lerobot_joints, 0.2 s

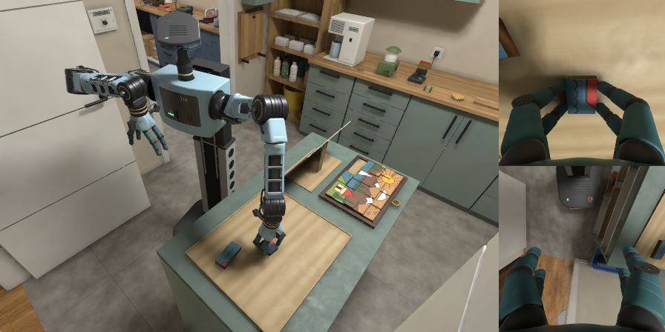R joints 111 14 -82 101 113 -98 1, 347 29 1169, 0 0 -100, 0 100 0, 112, tips 19 -66 131, 19 66 131, -19 66 131, -19 -66 131. L joints -39 134 -28 96 -23 30 127, 351 541 889, 0 0 -100, -92 38 0, 42, tips 19 29 131, 19 -29 131, -19 -29 131, -19 29 131. Torso joints 747. Base. Camera 902 726 1787, -67 -33 -66, -46 89 2
{"right_j1.pos": 111.2, "right_j2.pos": 13.6, "right_j3.pos": -82.2, "right_j4.pos": 101.4, "right_j5.pos": 112.9, "right_j6.pos": -97.9, "right_j7.pos": 0.9, "right_grip.pos": 100, "right_thumb_x.pos": 18.6, "right_thumb_y.pos": -65.8, "right_thumb_z.pos": 131.2, "right_index_x.pos": 18.6, "right_index_y.pos": 65.7, "right_index_z.pos": 131.2, "right_middle_x.pos": -18.6, "right_middle_y.pos": 65.7, "right_middle_z.pos": 131.2, "right_ring_x.pos": -18.6, "right_ring_y.pos": -65.7, "right_ring_z.pos": 131.2, "left_j1.pos": -38.7, "left_j2.pos": 134.1, "left_j3.pos": -28.0, "left_j4.pos": 95.8, "left_j5.pos": -23.4, "left_j6.pos": 30.1, "left_j7.pos": 126.8, "left_grip.pos": 37, "left_thumb_x.pos": 18.7, "left_thumb_y.pos": 28.6, "left_thumb_z.pos": 131.1, "left_index_x.pos": 18.6, "left_index_y.pos": -29.4, "left_index_z.pos": 131.0, "left_middle_x.pos": -18.6, "left_middle_y.pos": -29.2, "left_middle_z.pos": 131.3, "left_ring_x.pos": -18.6, "left_ring_y.pos": 29.1, "left_ring_z.pos": 131.1, "t1.pos": 747.4, "forward.pos": 0.0, "left.pos": 0.0, "turn_left.pos": 0.0}

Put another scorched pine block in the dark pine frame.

{"right_j1.pos": 111.2, "right_j2.pos": 13.6, "right_j3.pos": -82.2, "right_j4.pos": 101.5, "right_j5.pos": 112.9, "right_j6.pos": -97.9, "right_j7.pos": 0.9, "right_grip.pos": 100, "right_thumb_x.pos": 18.6, "right_thumb_y.pos": -65.8, "right_thumb_z.pos": 131.2, "right_index_x.pos": 18.6, "right_index_y.pos": 65.7, "right_index_z.pos": 131.2, "right_middle_x.pos": -18.6, "right_middle_y.pos": 65.7, "right_middle_z.pos": 131.2, "right_ring_x.pos": -18.6, "right_ring_y.pos": -65.7, "right_ring_z.pos": 131.2, "left_j1.pos": -36.0, "left_j2.pos": 135.2, "left_j3.pos": -29.5, "left_j4.pos": 96.9, "left_j5.pos": -23.1, "left_j6.pos": 31.2, "left_j7.pos": 126.6, "left_grip.pos": 24, "left_thumb_x.pos": 18.7, "left_thumb_y.pos": 26.5, "left_thumb_z.pos": 131.0, "left_index_x.pos": 18.6, "left_index_y.pos": -25.4, "left_index_z.pos": 130.1, "left_middle_x.pos": -18.6, "left_middle_y.pos": -24.3, "left_middle_z.pos": 130.3, "left_ring_x.pos": -18.6, "left_ring_y.pos": 25.1, "left_ring_z.pos": 130.1, "t1.pos": 747.5, "forward.pos": -0.1, "left.pos": 0.0, "turn_left.pos": 0.0}
